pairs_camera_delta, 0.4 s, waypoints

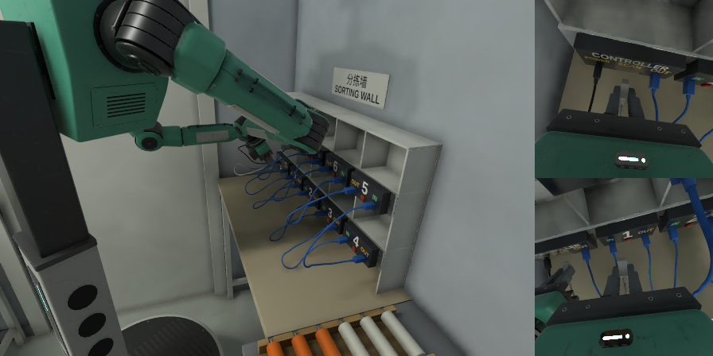R 29 -47 1157, 51 73 46, 22 40 -89, 15. L 18 -59 1319, 57 66 49, 29 39 -87, 15. Base. Camera 605, 1 -91 -42

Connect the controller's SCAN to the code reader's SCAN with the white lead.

R: position x=+13 y=-7 z=+9 rotation rx=+1.1 ry=-1.8 rz=-3.8 grip=-15 | L: position x=+9 y=+0 z=+3 rotation rx=+0.1 ry=+0.1 rz=+0.0 grip=-14 | base forward=+0 left=+0 turn_left=+0.0
